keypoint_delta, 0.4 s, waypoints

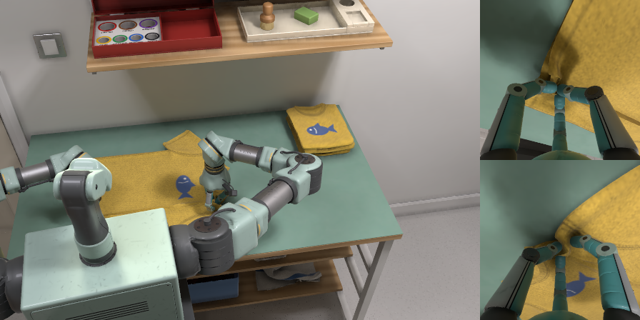R -67 1196 1029, -1 100 0, -99 -1 -16, 18, tips 0 -5 147, 23 14 147, -16 10 146. L -446 1199 966, 0 100 0, 35 0 94, 4, tips 0 3 141, 12 -7 140, -11 -7 141. Base. Camera 1993, 1 70 71, 100 -1 0

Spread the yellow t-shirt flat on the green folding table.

R501503499491500500509500502t500525483i468481480m531482479 L499503500499500496502500505t500485491i485509491m519512488 B500500500
